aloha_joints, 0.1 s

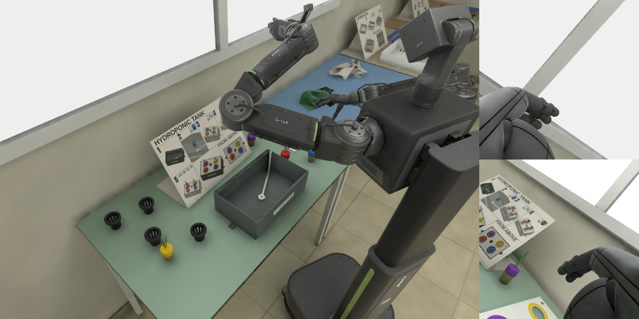R joints 79 61 -106 114 18 0 60, 497 -99 190, 26 47 -84, 51 68 53, 81, tips 13 -11 103, 20 89 104, 5 89 105, -8 33 56, -18 33 50. L joints 99 54 -62 126 43 -74 150, 536 126 596, 66 -74 -13, -74 -67 6, 81, tips 13 10 103, 18 -89 104, 3 -89 105, -11 -90 102, -24 -88 86. Torso joints 829. Base. Camera -364 735 947, 66 -32 -68, -43 -90 0
[1.727, 0.937, -1.088, 2.193, 0.758, -1.294, 2.621, 1.00, 0.013, 0.010, 0.103, 0.018, -0.089, 0.104, 0.003, -0.089, 0.105, -0.011, -0.090, 0.102, -0.024, -0.088, 0.086, 1.382, 1.062, -1.850, 1.991, 0.317, 0.000, 1.040, 1.00, 0.013, -0.011, 0.103, 0.020, 0.089, 0.104, 0.005, 0.089, 0.105, -0.008, 0.033, 0.056, -0.018, 0.033, 0.050, 0.829, 0.000, 0.000, 0.000]

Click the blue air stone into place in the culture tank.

[1.725, 0.938, -1.088, 2.195, 0.756, -1.293, 2.622, 1.00, 0.013, 0.010, 0.103, 0.018, -0.089, 0.104, 0.003, -0.089, 0.105, -0.011, -0.090, 0.102, -0.024, -0.088, 0.086, 1.310, 1.065, -1.901, 1.978, 0.635, -0.150, 1.168, 1.00, 0.013, -0.010, 0.103, 0.020, 0.089, 0.104, 0.005, 0.089, 0.105, -0.008, 0.033, 0.055, -0.018, 0.033, 0.051, 0.830, 0.000, 0.000, 0.000]
